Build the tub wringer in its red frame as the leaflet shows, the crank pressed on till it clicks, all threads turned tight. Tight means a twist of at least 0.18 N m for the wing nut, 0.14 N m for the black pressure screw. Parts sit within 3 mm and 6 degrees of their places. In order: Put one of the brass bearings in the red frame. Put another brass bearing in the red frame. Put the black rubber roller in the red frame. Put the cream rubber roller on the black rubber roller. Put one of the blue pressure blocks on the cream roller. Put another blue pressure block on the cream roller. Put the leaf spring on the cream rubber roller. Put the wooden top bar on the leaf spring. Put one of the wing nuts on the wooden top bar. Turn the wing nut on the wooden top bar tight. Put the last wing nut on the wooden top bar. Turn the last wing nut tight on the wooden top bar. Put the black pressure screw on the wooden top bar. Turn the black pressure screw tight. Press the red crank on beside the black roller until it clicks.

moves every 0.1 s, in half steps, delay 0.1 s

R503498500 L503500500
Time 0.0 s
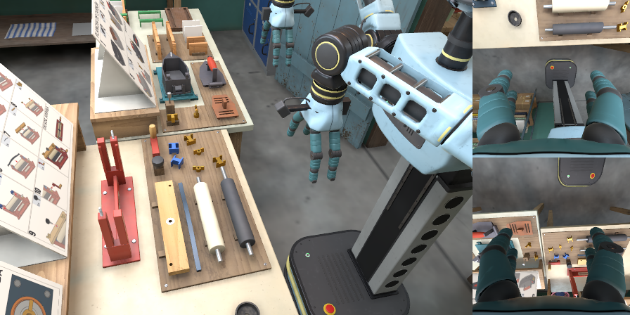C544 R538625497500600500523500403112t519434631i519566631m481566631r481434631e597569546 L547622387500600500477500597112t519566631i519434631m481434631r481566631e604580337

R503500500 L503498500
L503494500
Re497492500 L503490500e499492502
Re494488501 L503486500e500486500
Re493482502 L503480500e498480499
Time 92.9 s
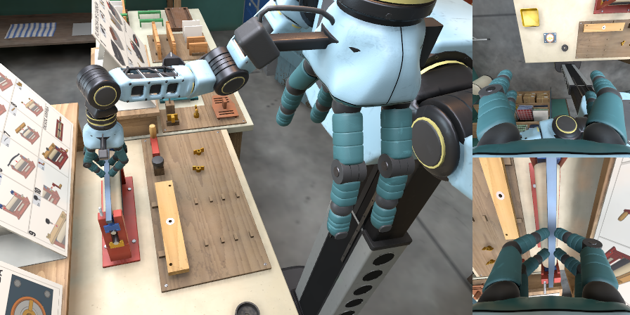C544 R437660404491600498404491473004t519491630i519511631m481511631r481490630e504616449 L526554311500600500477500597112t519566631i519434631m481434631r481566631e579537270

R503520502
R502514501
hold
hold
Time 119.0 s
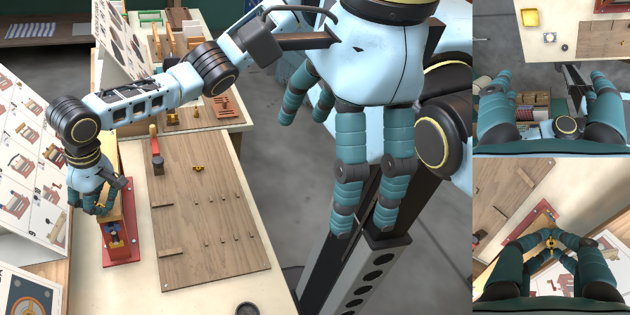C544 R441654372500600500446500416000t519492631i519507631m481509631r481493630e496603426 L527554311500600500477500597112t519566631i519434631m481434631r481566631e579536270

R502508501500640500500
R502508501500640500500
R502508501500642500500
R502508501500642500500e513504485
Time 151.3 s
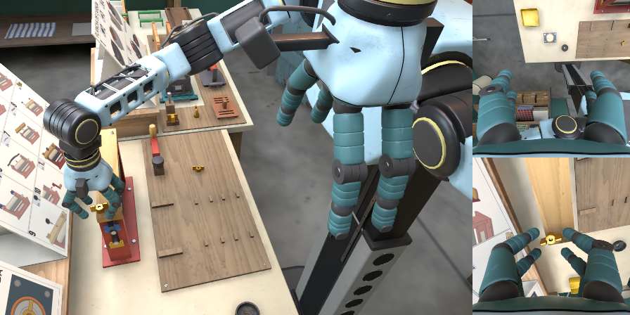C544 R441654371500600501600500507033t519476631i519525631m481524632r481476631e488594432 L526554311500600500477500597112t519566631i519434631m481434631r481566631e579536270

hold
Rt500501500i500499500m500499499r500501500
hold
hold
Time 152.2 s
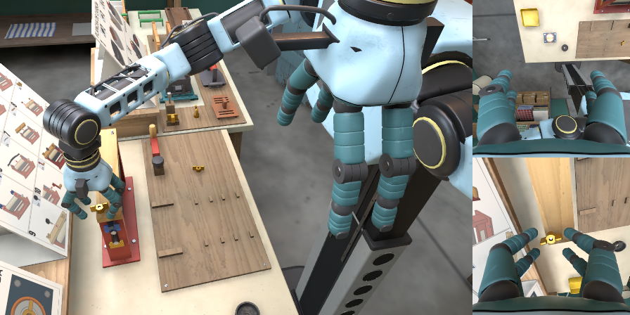C544 R441655371500600501600500508039t519472631i519527631m481527631r481473631e488593432 L526554311500600500477500597112t519566631i519434631m481434631r481566631e579537270

R504498505499464502500
R504500505500456500500
R505498504500456500500
R505498504500458500500
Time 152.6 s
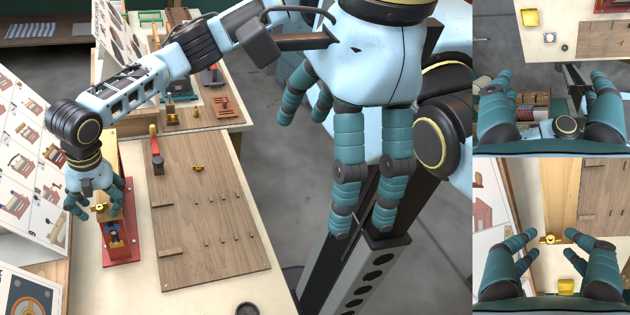C544 R442655371500600501595500530040t519472631i519528631m481528631r481472631e487593433 L526554311500600500477500597112t519566631i519434631m481434631r481566631e579537270

R505498504500460500500
R497500510500460500500
R493502517500460500500
R486504522500460500500
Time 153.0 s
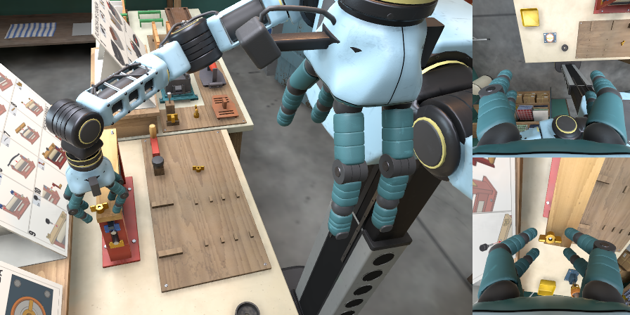C544 R442654371500600501586500550040t519472631i519528631m481528631r481472631e487593433 L526554311500600500477500597112t519566631i519434631m481434631r481566631e579537270

R483506523500460500500
R485504517498460499500e490484503
R486504512499462502500e476452505
R488500509499474502500e476446505
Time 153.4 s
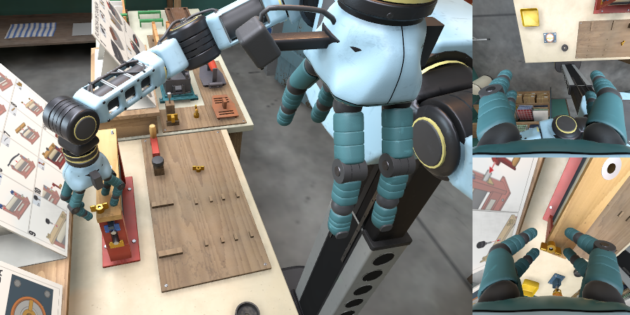C544 R439656375500600501572500570040t519472631i519528631m481528631r481472631e486592435 L526554311500600500477500597112t519566631i519434631m481434631r481566631e579537270

hold
hold
R502498504
hold
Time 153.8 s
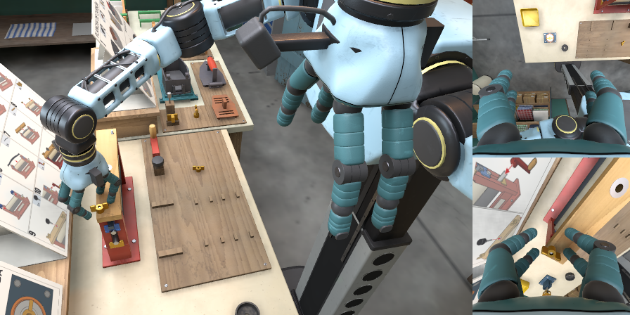C544 R437656375499600500563500578040t519472631i519528631m481528631r481472631e483585436 L526554311500600500477500597112t519566631i519434631m481434631r481566631e579537270

Rt500506500i500495500m500494500r500506500
Rt500512500i500489500m500488500r500512500
R502498504500502500500t500512500i500489500
Rt500511500i500489500m500488500r500512500
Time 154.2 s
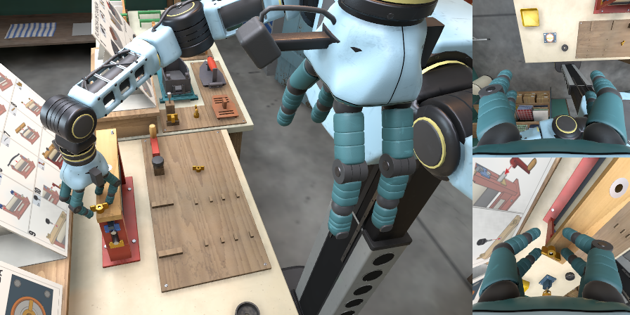C544 R437656375499600500563500577023t519481631i519520631m481520631r481480631e483585436 L526554311500600500477500597112t519566631i519434631m481434631r481566631e579537270

Rt500505500i500496500m500495500r500499500
Rt500504500i500496501m500501500
Rt500503499i500497499m500495498r500506498
R503500502500502500500t500511495i500483493m500481492r500522492
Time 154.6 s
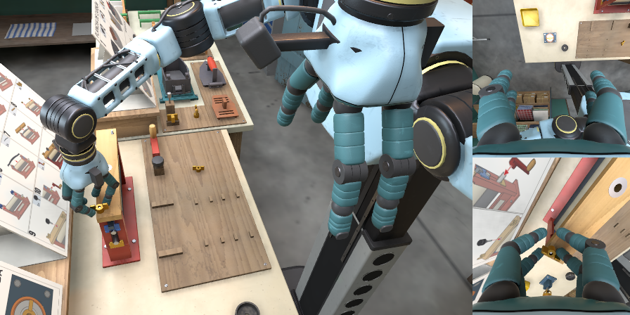C544 R437656376499600500564500577011t519488631i519514631m481516631r481480631e483585436 L526554311500600500477500597112t519566631i519434631m481434631r481566631e579537270

R503500502500506500500t500520489i500470483m500467482r500536482
R502498504500514500500t500523486i500466477m500463475r500539475
R505498506500526500500t500515491i500478485m500468480r500533480
R508498509500558500500t500508496i500487492m500476487r500524487
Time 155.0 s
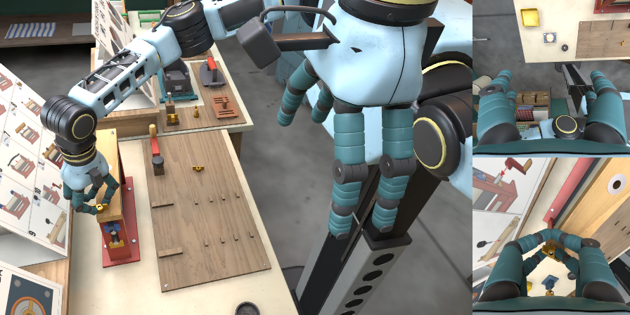C544 R438656376499600501569500572000t519495627i519505627m481513630r481487630e483585436 L526554311500600500477500597112t519566631i519434631m481434631r481566631e579537270

R513498512500588500500t500501499i500496497m500485493r500515493
R519498511500610500500t500494502i500506502m500494498r500506498
R520498510500618500500t500493502i500509502m500497499r500503499
R521498505500622500500t500494502e502508511
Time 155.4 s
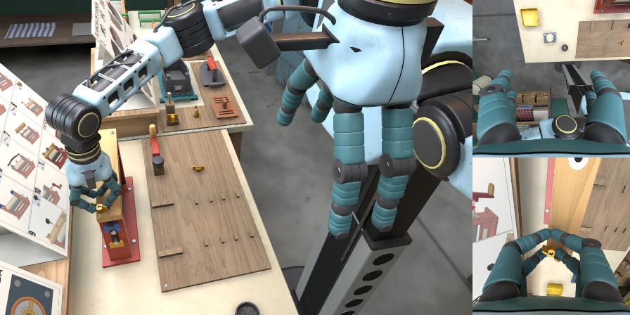C544 R440656377499600501595500530000t519492628i519507628m481513630r481486631e483587438 L526554311500600500477500597112t519566631i519434631m481434631r481566631e579537270

R520500503500622500500t500506497i500492495m500483492r500517492e502506507
R521500498500622500500t500519490i500473484m500467480r500533480
R520500497498622499500t500529480i500460467m500455462r500545462
R518498493498622499500t500523483i500468472m500456463r500544463
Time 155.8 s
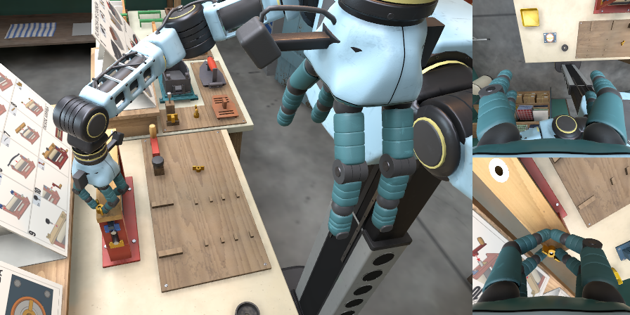C544 R443656376500600501586501450000t519494627i519504625m481512630r481487630e484589441 L526554311500600500477500597112t519566631i519434631m481434631r481566631e579537270

R514498491500620500500t500517489i500475481m500462472r500538472
R514498488500620500500t500511493i500483488m500468480r500531480
R511498486500620500500t500505497i500491494m500476487r500524487
R506498485500622500500t500499500i500500499m500484493r500515493
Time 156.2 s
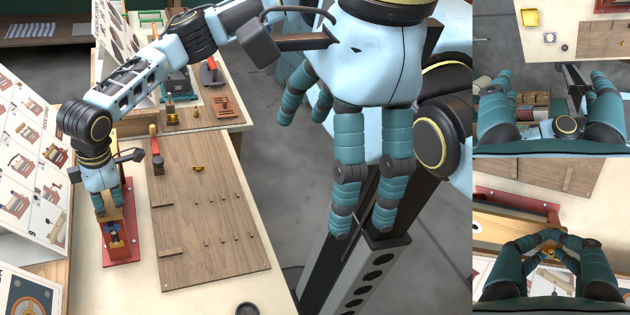C544 R445656374501600501531501405000t519494626i519504625m481513630r481487630e485592439 L526554311500600500477500597112t519566631i519434631m481434631r481566631e579536270

R503498485500622500500t500493503i500509504m500494498r500506498e507504478
R499498484499622502500t500491503i500512504m500497499r500502499
R498498486499618502500t500493503i500511504r500503499
R496498489499592502500t500510495i500487493m500476488r500523489
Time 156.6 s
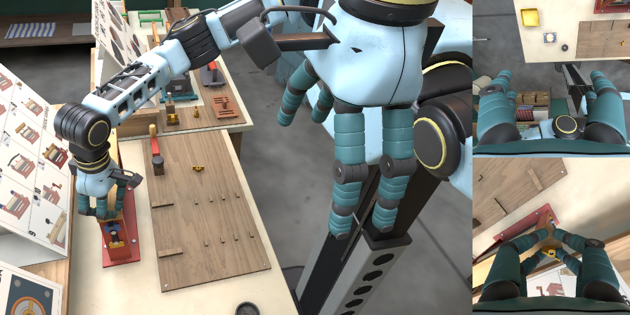C544 R445656371501600500460501408012t519486629i519514628m481514631r481485631e486593435 L526554311500600500477500597112t519566631i519434631m481434631r481566631e579537270

R496498495500564500500t500526485i500466476m500460472r500540472
R498498499500538500500t500532478i500458463m500453458r500547458
R500498500499524502500t500521485i500470474m500455462r500545462
R502498501499514502500t500515490i500477482m500461471r500539471
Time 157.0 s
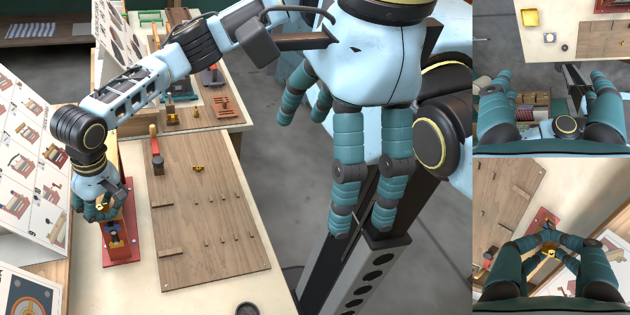C544 R444656369501600500436501424000t519495625i519504624m481513630r481487630e487593433 L526554311500600500477500597112t519566631i519434631m481434631r481566631e579536270

Rt500510494i500485489m500467479r500532479
Rt500504498i500492495m500475486r500525486
R503498502500506500500t500498501i500501500m500483492r500516492
Rt500492503i500510504m500493497r500507497
Rt500490504i500514505m500497499r500503499
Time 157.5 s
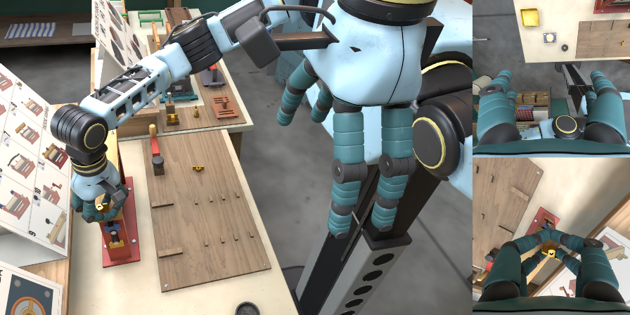C544 R444656369501600500434500425000t519493626i519505624m481513630r481487630e487593433 L526554311500600500477500597112t519566631i519434631m481434631r481566631e579537270

Rt500493504i500511505m500496499r500503499
Rt500503500i500497500m500487495r500512495
Rt500502500i500497500m500492497r500507497
Rt500495500i500504501m500501499r500498499
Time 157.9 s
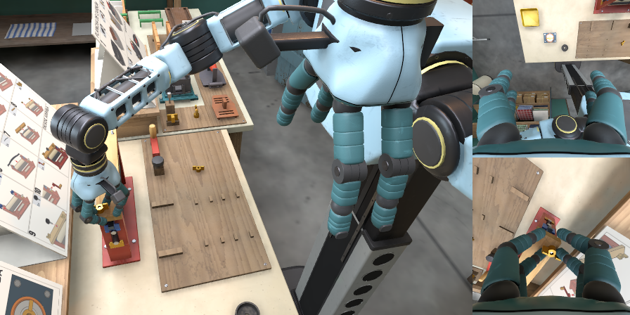C544 R445656369501600500433500425011t519487630i519514628m481515631r481486630e487593433 L526554311500600500477500597112t519566631i519434631m481434631r481566631e579537270

Rt500488502i500512503m500507500r500492500
Rt500490502m500508501r500492501
R500498503i500507502m500508501r500493501
R500498503m500506500r500495501
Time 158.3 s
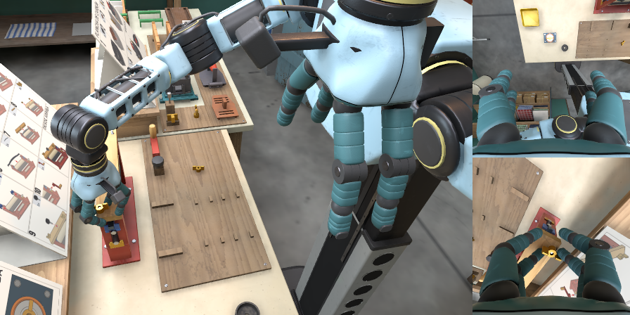C544 R445656369501600500433500426026t519478631i519521630m481519631r481480630e487593433 L526554311500600500477500597112t519566631i519434631m481434631r481566631e579537270

R500496503m500502500r500498500
R502492504m500499500r500501500
R502484504t500501500i500499500r500501500
R502478504
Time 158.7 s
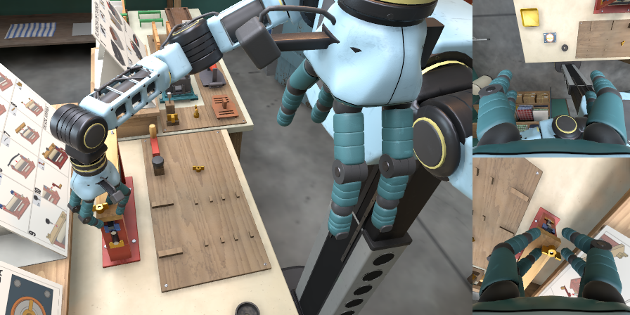C544 R444655369501600500432500426030t519477631i519523631m481524631r481477631e487593433 L526554311500600500477500597112t519566631i519434631m481434631r481566631e579537270

R500474503
R502474501
R503480502
hold
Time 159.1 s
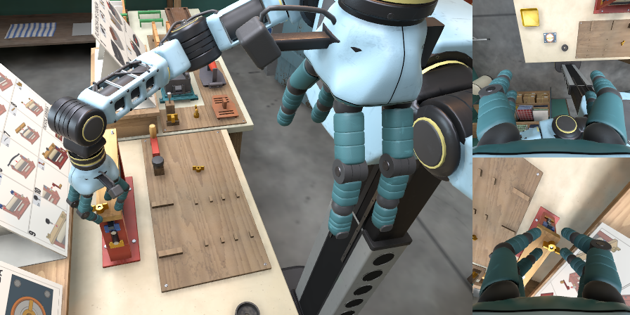C544 R445651369501600500432500426029t519478631i519522631m481522631r481477631e486592434 L526554311500600500477500597112t519566631i519434631m481434631r481566631e579537270

hold
hold
R506494509500498500500
R511490518500494500500
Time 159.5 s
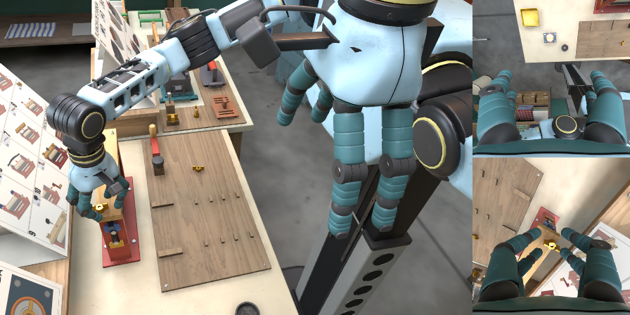C544 R445650370501600500433500426029t519478631i519522631m481522631r481477631e486592434 L526554311500600500477500597112t519566631i519434631m481434631r481566631e579537270

R523490539500490500500
R535494563500484500500
R550504591500478500500e502520608
R560514611498472499500
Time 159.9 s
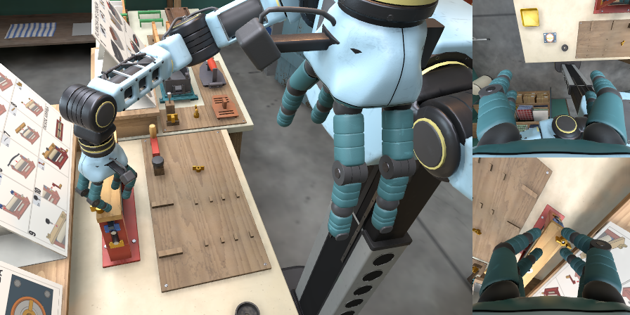C544 R450649378500600500439500421029t519478631i519522631m481522631r481478631e486595447 L526554311500600500477500597112t519566631i519434631m481434631r481566631e579537270

R566526623500470497500
R565534627502468497500
R565540627502468497500
R564544626502466497500
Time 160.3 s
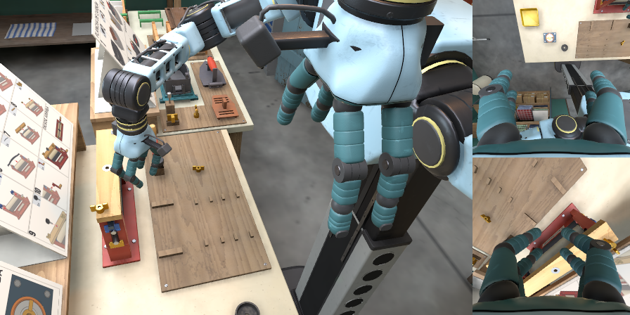C544 R461654400500600500455499411029t519478631i519522631m481522631r481478631e491597470 L526554311500600500477500597112t519566631i519434631m481434631r481566631e579537270

R565548625501468498500
R563552623501468498500
R563554623501468498500
R562558622501468498500
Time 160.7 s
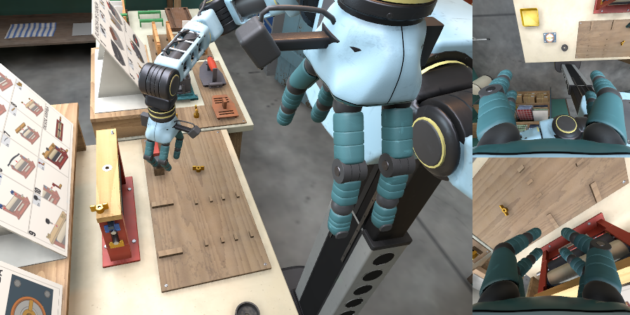C544 R470662418500600500471500404029t519478631i519522631m481522631r481477631e499596486 L526554311500600500477500597112t519566631i519434631m481434631r481566631e579537270

R559562618501468498500
R557568614501468498500
R553572606501468498500
R546576593501472498500
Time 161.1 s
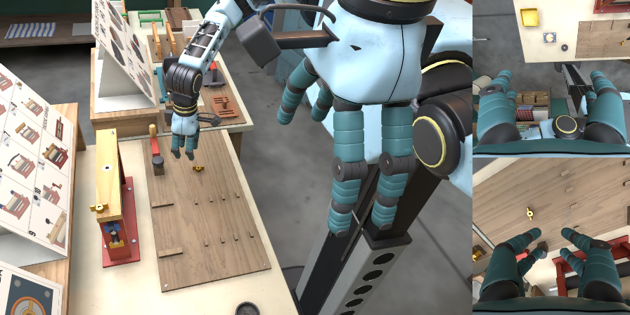C544 R481673439500600500490500400029t519478631i519522631m481522631r481478631e511590501 L526554312500600500477500597112t519566631i519434631m481434631r481566631e579537270

R535576570501476498500
R524572548500482500500
R512556524500488500500
R507540510
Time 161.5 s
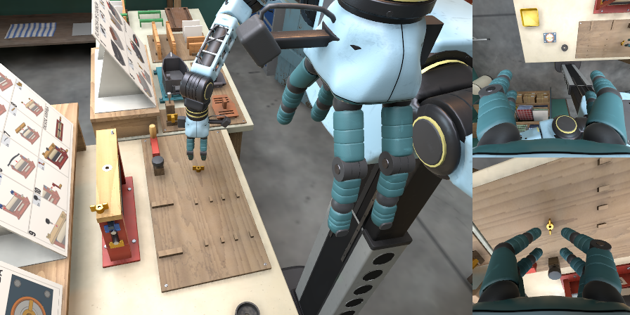C544 R486688451501600500505500400029t519478631i519522631m481522631r481478631e517588505 L526554312500600500477500597112t519566631i519434631m481434631r481566631e579537270

R503520502
hold
R503502500
hold
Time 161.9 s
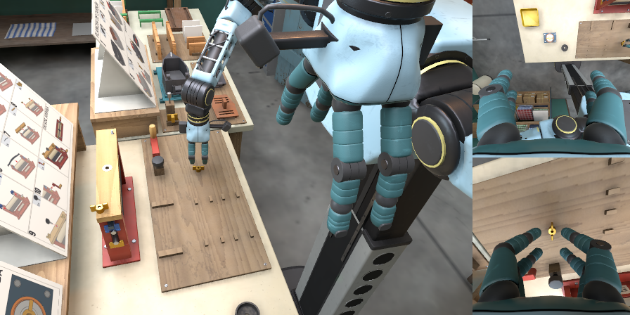C544 R487690451501600500506500400029t519478631i519522631m481522631r481478631e516589504 L526554311500600500477500597112t519566631i519434631m481434631r481566631e579537270

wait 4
R501498498
R500498497
hold
R501500498
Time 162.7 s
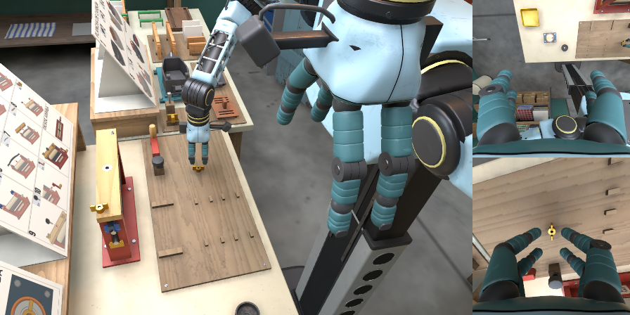C544 R487690451501600500506500400029t519478631i519522631m481522631r481478631e516590504 L526554311500600500477500597112t519566631i519434631m481434631r481566631e579537270

hold
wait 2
R502508501t500504499i500494499m500494499r500506499
R502518501t500517494i500476491m500476490r500524490
R502532501499498502500t500507498i500491497m500490497r500509497
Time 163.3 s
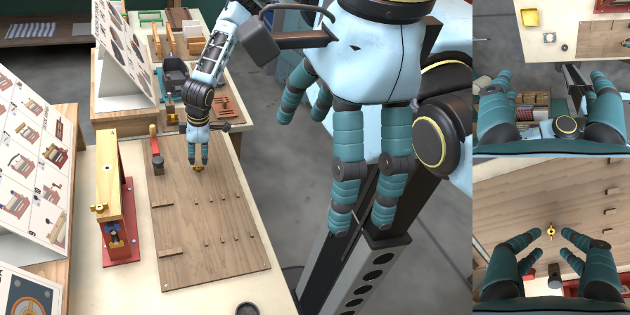C544 R487691451501600500506500400025t519480631i519520631m481520631r481480631e516591504 L526554311500600500477500597112t519566631i519434631m481434631r481566631e579537270

R500542500t500518492i500474487m500474487r500526487e492518484
R501542498t500493503i500510504m500510504r500490504
R501538498500498503500r500489505
R503528500m500512505
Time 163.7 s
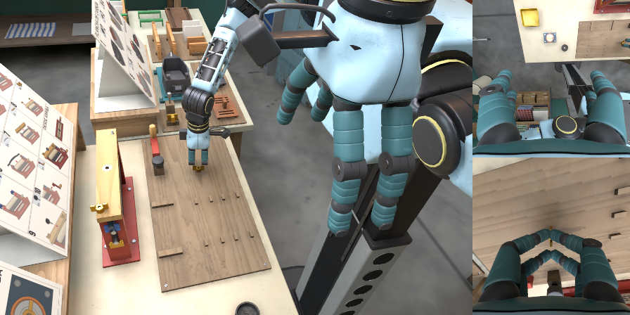C544 R486697451500600500507500400000t519491627i519504625m481506626r481494626e515593501 L526554311500600500477500597112t519566631i519434631m481434631r481566631e579536270

R503520500
hold
hold
R502500501
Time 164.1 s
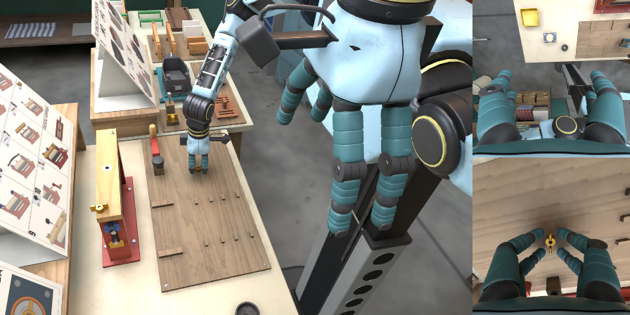C544 R486702450500600500507500400019t519482631i519518631m481517631r481482631e515596500 L526554311500600500477500597112t519566631i519434631m481434631r481566631e579536270

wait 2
Rt500504500i500496500m500496500r500505500
hold
Rt500504500m500495500
Rt500504500i500496500m500495500r500505500
Rt500504500i500496500m500496500r500505500
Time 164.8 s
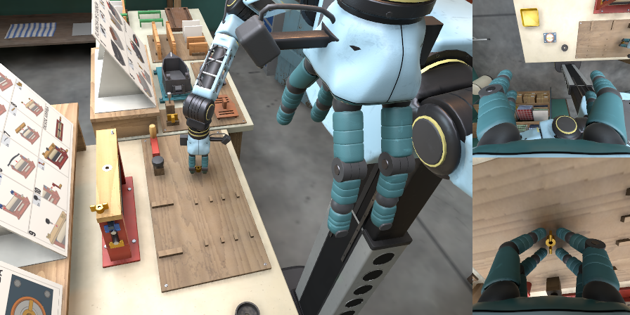C544 R487702451500600500507500400012t519486631i519514631m481513631r481486631e515596500 L526554311500600500477500597112t519566631i519434631m481434631r481566631e579536270

Rt500504500i500496500m500495500r500505500
Rt500504500i500496500m500495500r500505500
Rt500504500i500496500r500505500
Rt500504500i500496500m500501500r500500499
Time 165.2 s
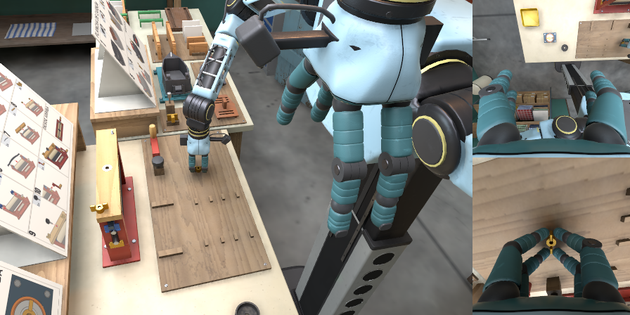C544 R486702451500600500507500400004t519490631i519510631m481509631r481491631e515596500 L526554311500600500477500597112t519566631i519434631m481434631r481566631e579536270

Rt500501499i500498499m500496498r500504498
Rt500506497i500490496m500488495r500511495
Rt500510494i500484491m500481490r500518491
R502494501t500512494i500482490m500480490r500520490
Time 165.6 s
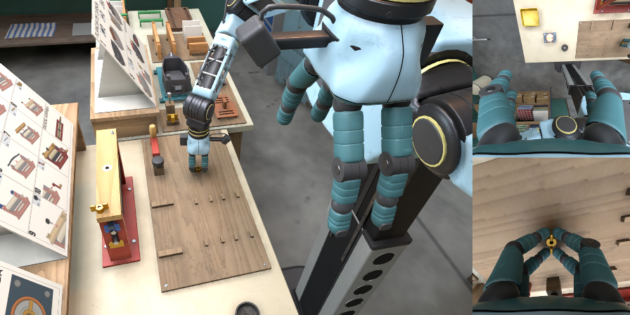C544 R486702451500600500507500400002t519492631i519509631m481509631r481491631e515596500 L526554311500600500477500597112t519566631i519434631m481434631r481566631e579536270

R502486501
R500472500500496500500i500483491
R498456499500488500500t500510495
R491436496500472500500
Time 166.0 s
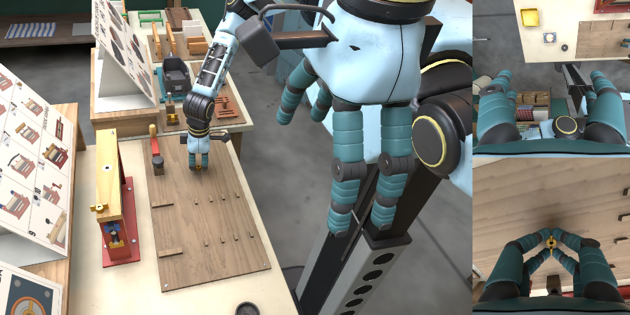C544 R486700451500600500508500400000t519493630i519508630m481508631r481492631e515594501 L526554311500600500477500597112t519566631i519434631m481434631r481566631e579536270

R479416495500450500500
R462400487500430500500
R446392482501414498500
R431390479501406498500
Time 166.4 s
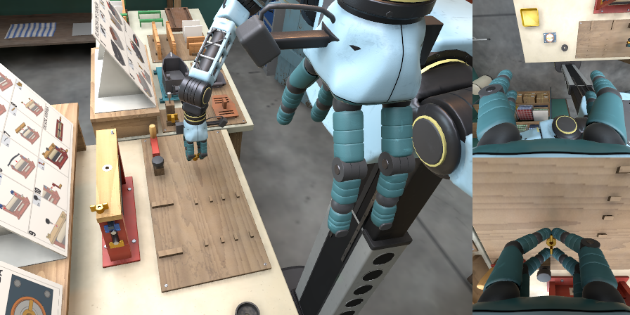C544 R483686450499600500533500406000t519493630i519508630m481508631r481492631e515587504 L526554312500600500477500597112t519566631i519434631m481434631r481566631e579536270

R421390476501402498500
R411394472501402498500
R407400471501402498500
R401404469500402500500
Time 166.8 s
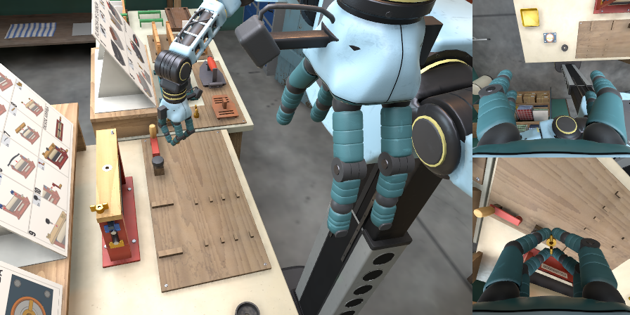C544 R470667446500600500579501439000t519493630i519508630m481508631r481492631e510582503 L526554311500600500477500597112t519566631i519434631m481434631r481566631e579536270

R398410467500402500500
R396416466500404500500
R393426466502406501500
R401442469502414501500e441486439
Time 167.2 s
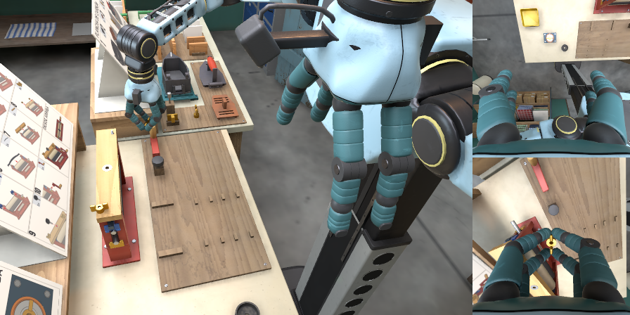C544 R449650440500600500600500501000t519493630i519508630m481508631r481492631e498581494 L526554312500600500477500597112t519566631i519434631m481434631r481566631e579536270

R411462472500424503500e448490439
R431488479499442502500
R455514487499460502500
R476528495500476503500
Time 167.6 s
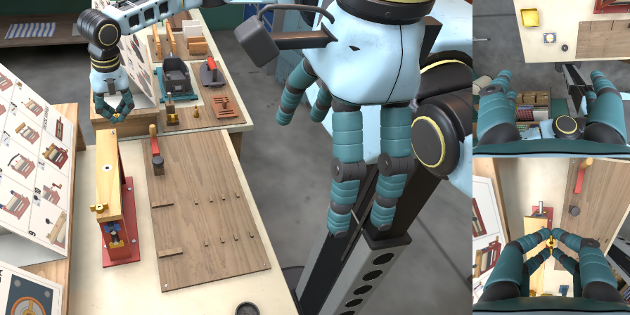C544 R434644435501600500590499543000t519493630i519508630m481508631r481492631e491580484 L526554311500600500477500597112t519566631i519434631m481434631r481566631e579537270

R493530500
R499524502
hold
hold
